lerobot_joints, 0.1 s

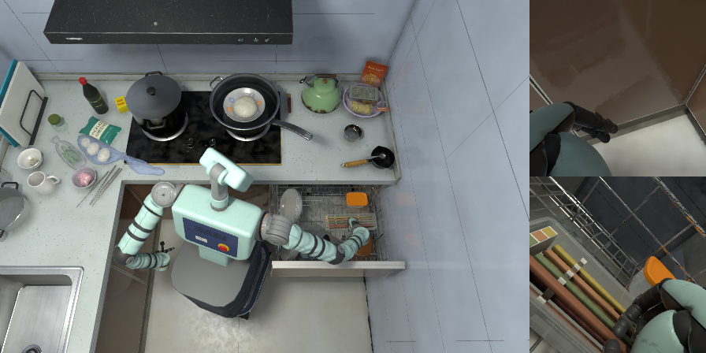R joints 12 58 -22 50 142 -39 -76, 401 -564 511, 3 3 -100, 95 31 4, 0, tips 15 31 91, 16 47 92, 5 37 57. L joints -52 26 -30 92 98 45 28, -60 329 484, 62 -10 -78, 41 -80 43, 81, tips 13 10 103, 18 -89 104, 3 -89 105. Torso joints 141. Base. Camera -303 -323 2390, 40 14 -91, 34 -94 0
{"right_j1.pos": 12.4, "right_j2.pos": 58.4, "right_j3.pos": -22.4, "right_j4.pos": 49.9, "right_j5.pos": 142.3, "right_j6.pos": -39.3, "right_j7.pos": -76.3, "right_grip.pos": 0, "right_thumb_x.pos": 15.0, "right_thumb_y.pos": 30.6, "right_thumb_z.pos": 90.5, "right_index_x.pos": 15.6, "right_index_y.pos": 47.0, "right_index_z.pos": 91.5, "right_middle_x.pos": 5.2, "right_middle_y.pos": 36.8, "right_middle_z.pos": 57.3, "left_j1.pos": -52.3, "left_j2.pos": 25.8, "left_j3.pos": -29.6, "left_j4.pos": 91.9, "left_j5.pos": 97.7, "left_j6.pos": 44.9, "left_j7.pos": 27.8, "left_grip.pos": 100, "left_thumb_x.pos": 12.7, "left_thumb_y.pos": 10.3, "left_thumb_z.pos": 103.3, "left_index_x.pos": 17.8, "left_index_y.pos": -89.0, "left_index_z.pos": 104.3, "left_middle_x.pos": 3.4, "left_middle_y.pos": -89.5, "left_middle_z.pos": 105.3, "t1.pos": 140.9, "forward.pos": 0.0, "left.pos": 0.0, "turn_left.pos": 0.0}

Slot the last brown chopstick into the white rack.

{"right_j1.pos": 12.7, "right_j2.pos": 58.2, "right_j3.pos": -22.0, "right_j4.pos": 48.8, "right_j5.pos": 142.6, "right_j6.pos": -41.0, "right_j7.pos": -77.1, "right_grip.pos": 0, "right_thumb_x.pos": 15.1, "right_thumb_y.pos": 32.1, "right_thumb_z.pos": 90.0, "right_index_x.pos": 15.9, "right_index_y.pos": 45.0, "right_index_z.pos": 90.5, "right_middle_x.pos": 5.2, "right_middle_y.pos": 36.9, "right_middle_z.pos": 57.5, "left_j1.pos": -52.3, "left_j2.pos": 25.8, "left_j3.pos": -29.6, "left_j4.pos": 91.9, "left_j5.pos": 97.7, "left_j6.pos": 44.9, "left_j7.pos": 27.7, "left_grip.pos": 100, "left_thumb_x.pos": 12.7, "left_thumb_y.pos": 10.2, "left_thumb_z.pos": 103.3, "left_index_x.pos": 17.8, "left_index_y.pos": -89.0, "left_index_z.pos": 104.3, "left_middle_x.pos": 3.4, "left_middle_y.pos": -89.4, "left_middle_z.pos": 105.3, "t1.pos": 140.9, "forward.pos": 0.0, "left.pos": -0.1, "turn_left.pos": 0.0}
